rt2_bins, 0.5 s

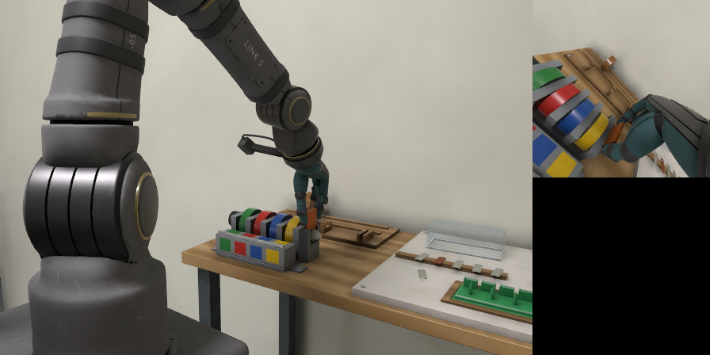R 480 30 71, -1 -1 -100, 100 5 -1, 22, tips 13 14 104, 13 61 106, 6 37 53. Base. Camera -190 -418 301, 76 62 -20, 63 -77 0

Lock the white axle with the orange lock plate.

0 125 128 163 128 128 128 164 128 126 128 128 133 128 128 128 134 128 128 128
